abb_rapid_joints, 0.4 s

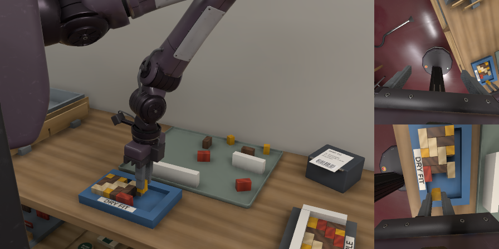R joints 48 117 -111 139 -27 -22 -120, 144 -369 950, 8 5 -100, 52 -86 0, 19. L joints 161 11 -133 120 -34 49 -163, 373 42 1257, 0 0 -100, 0 -100 0, 110. Torso joints 879. Base. Camera -606 -36 1470, 78 -48 -41, -52 -86 1
T_ROB_R: MoveAbsJ [48.3,117.4,-111.2,138.5,-26.6,-21.7,-119.7], vmax, fine, tool0;
T_ROB_R: g_MoveTo 19.4;
T_ROB_L: MoveAbsJ [160.8,11.1,-133.0,120.1,-33.9,49.1,-162.8], vmax, fine, tool0;
T_ROB_L: g_MoveTo 110.0;
Set_torso [878.7];
Set_base [0.0,0.0,0.0];

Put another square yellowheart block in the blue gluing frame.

T_ROB_R: MoveAbsJ [47.7,114.2,-112.6,139.8,-24.8,-25.5,-118.3], vmax, fine, tool0;
T_ROB_R: g_MoveTo 15.5;
T_ROB_L: MoveAbsJ [160.9,11.2,-132.9,120.2,-34.0,49.2,-162.8], vmax, fine, tool0;
Set_torso [877.7];
